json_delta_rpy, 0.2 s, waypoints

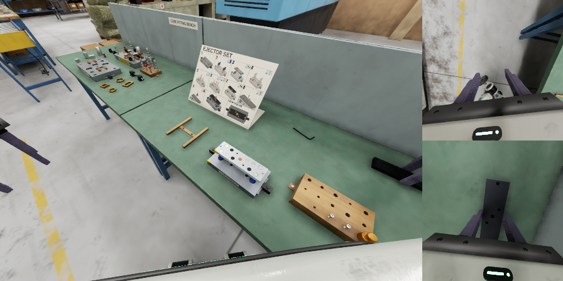R 305 -754 19, 0 0 -100, 66 -75 0, 58. L 376 440 171, 0 0 -100, 87 -50 0, 72. Base. Head -7 49. Camera 148 -11 493, 65 -8 -75, -12 -99 0

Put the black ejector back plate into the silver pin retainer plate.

{"right": {"position": {"x": 3.2, "y": 10.7, "z": 40.0}, "rotation": {"roll": -0.1, "pitch": -0.4, "yaw": 0.0}, "grip": 0.37}, "left": {"position": {"x": -0.7, "y": 1.2, "z": -0.2}, "rotation": {"roll": -0.1, "pitch": -0.1, "yaw": 0.0}}, "base": {"forward": 0.0, "left": -0.1, "turn_left": 0.0}}
